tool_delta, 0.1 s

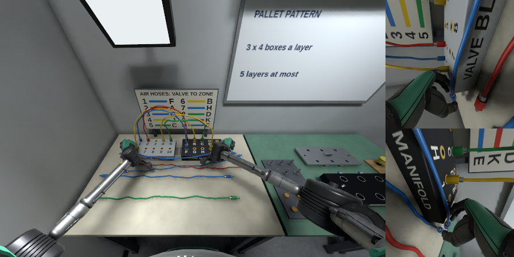R 220 576 462, 70 71 6, -9 0 100, 31, tips 15 24 124, 24 70 126, 6 70 125, -10 40 66, -21 39 60. L -382 570 455, -76 64 12, -10 7 -99, 30, tips 15 -24 124, 24 -69 125, 6 -69 125, -10 -40 66, -21 -39 60. Base. Head 0 40. Camera 615, 0 65 76, 100 0 0

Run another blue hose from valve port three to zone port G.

R501500500500500500499t500499499i500500500r500500500l500500500 L502500501500499500499t500500500i500500500m500500500r500499499l500500500 B500500500
